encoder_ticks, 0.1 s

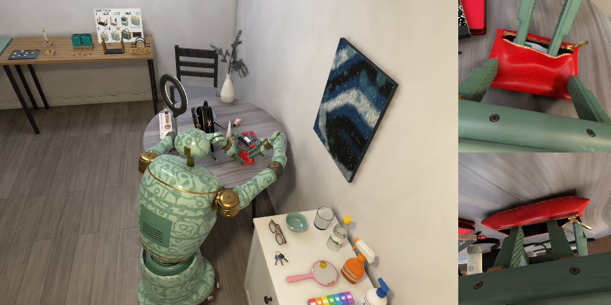R joints 122 24 -101 51 -70 106 53, 683 -114 27, -31 62 -72, -89 -46 -1, 32. L joints 101 21 -73 101 -139 66 4, 653 -75 20, 42 -64 -64, -84 -54 -1, 93. Torso joints 47. Base. Camera -612 -643 1306, 65 34 -68, 51 -86 5
3441,2326,902,2633,1246,3256,2648,32,3195,2283,1219,3199,462,2804,2098,93,47,0,0,2048

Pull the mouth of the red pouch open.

3426,2325,904,2632,1248,3239,2652,32,3196,2279,1206,3192,462,2811,2091,95,46,0,0,2048
